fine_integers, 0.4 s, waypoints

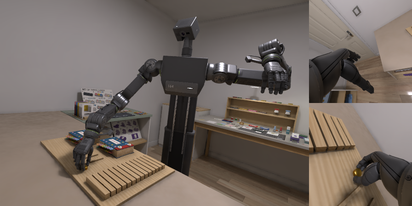R 557 -310 26, 0 0 -100, 100 9 0, 23, tips 13 21 104, 20 57 105, 5 56 105, -8 34 56, -18 33 50. L 396 361 419, 0 0 -100, -100 0 0, 81, tips 13 10 103, 18 -89 104, 3 -90 105, -11 -90 102, -24 -88 86. Base. Camera 1102 124 400, -96 -27 -12, -28 95 10
55717,-30961,2587,21179,23189,-4,2296,1257,2109,10444,2013,5681,10531,518,5649,10517,-847,3387,5566,-1788,3279,5031,39556,36068,41893,22198,-22200,-9,8060,1264,1036,10330,1773,-8906,10425,335,-8956,10524,-1054,-9011,10210,-2365,-8790,8573,0,0,0

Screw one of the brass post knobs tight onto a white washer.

55722,-30962,2594,21180,23187,0,327,1463,3993,9916,1913,4765,10309,517,4837,10196,-848,3388,5267,-1700,3280,4777,39577,36074,41883,22206,-22208,-22,8060,1264,1036,10330,1773,-8906,10425,335,-8956,10524,-1054,-9011,10210,-2365,-8789,8573,0,8,1
